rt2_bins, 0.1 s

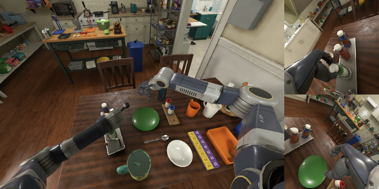R 572 -52 289, 0 0 -100, 85 53 0, 57, tips 15 11 124, 24 83 126, 6 83 125, -10 40 66, -22 39 60. L 448 169 178, 0 0 -100, -58 -81 0, 27, tips 15 -25 125, 24 -66 126, 6 -67 127, -10 -40 66, -21 -39 59. Base. Camera 115 -5 777, 70 -5 -71, -7 -100 0

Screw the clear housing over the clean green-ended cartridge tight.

0 128 128 128 128 128 128 105 128 128 128 128 128 128 128 128 128 128 128 128 128 128 128 128 128 128 128 128 91 228 129 115 122 127 134 126 128 134 125 128 128 126 128 128 127 128 128 128
